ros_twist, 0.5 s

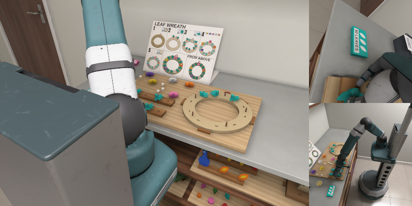R 451 401 54, -4 -26 -97, 52 82 -24, 15, tips 15 26 125, 15 67 125, 6 43 74. Base. Camera -195 -259 595, 69 46 -56, 54 -84 -3

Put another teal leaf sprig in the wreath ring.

twist: {linear: {x: 0.000, y: 0.000, z: 0.000}, angular: {x: 0.00, y: 0.00, z: 0.00}}
gripper: {position: 0.005}
thumb: {thumb_x: 0.000, thumb_y: 0.018, thumb_z: 0.000}
index: {index_x: 0.000, index_y: -0.014, index_z: 0.000}
middle: {middle_x: 0.000, middle_y: 0.000, middle_z: 0.000}
cmd_vel: {linear: {x: 0.000, y: 0.000}, angular: {z: 0.000}}
